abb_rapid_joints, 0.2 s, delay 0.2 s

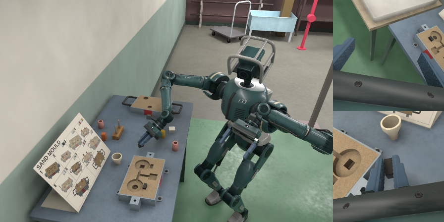R joints 103 36 -116 97 -144 54 91, 651 -168 99, 84 -1 -54, -3 -100 -1, 15. L joints 135 73 -100 125 -107 81 59, 470 316 325, 81 10 -57, 12 -99 0, 110. Torso joints 334. Base. Camera 1174 831 1067, -47 -68 -56, -82 57 1
T_ROB_R: MoveAbsJ [102.6,35.6,-115.6,97.1,-144.1,53.9,91.4], vmax, fine, tool0;
T_ROB_R: g_MoveTo 14.9;
T_ROB_L: MoveAbsJ [135.3,72.8,-99.9,124.7,-106.7,80.6,58.6], vmax, fine, tool0;
T_ROB_L: g_MoveTo 110.0;
Set_torso [334.1];
Set_base [0.0,0.0,0.0];

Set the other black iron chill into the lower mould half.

T_ROB_R: MoveAbsJ [103.6,33.5,-115.9,92.7,-138.1,36.9,77.0], vmax, fine, tool0;
T_ROB_R: g_MoveTo 6.9;
T_ROB_L: MoveAbsJ [135.3,72.8,-99.9,124.8,-106.7,80.6,58.6], vmax, fine, tool0;
Set_base [0.3,0.0,0.0];
